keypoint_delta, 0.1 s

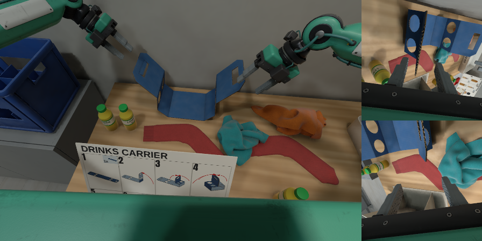R 222 404 408, -49 87 7, 86 50 -11, 71. L -208 400 574, 65 76 -9, 75 -65 -10, 48. Base. Camera 681, 0 83 56, 100 0 0

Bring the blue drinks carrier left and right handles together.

R503510524467480504533519495 L485566491488505500552458492 B500500500
